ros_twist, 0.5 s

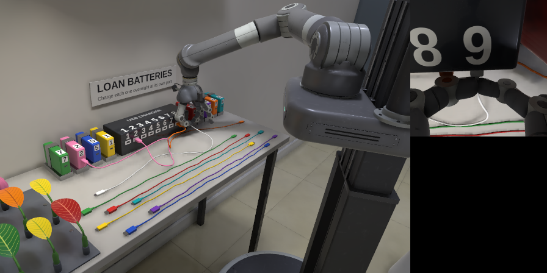R 500 -315 50, -7 -1 -100, -53 -84 4, 0, tips 0 -12 160, 30 96 176, 0 6 162, -30 96 176. Base. Camera 224 848 608, 16 -88 -46, -97 -22 8

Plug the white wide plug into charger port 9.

twist: {linear: {x: 0.008, y: -0.007, z: 0.000}, angular: {x: -0.01, y: 0.00, z: -0.06}}
gripper: {position: 0.000}
thumb: {thumb_x: 0.000, thumb_y: 0.000, thumb_z: 0.000}
index: {index_x: 0.000, index_y: -0.003, index_z: 0.001}
middle: {middle_x: 0.000, middle_y: 0.000, middle_z: 0.000}
ring: {ring_x: 0.000, ring_y: -0.003, ring_z: 0.001}
cmd_vel: {linear: {x: 0.000, y: 0.000}, angular: {z: 0.000}}
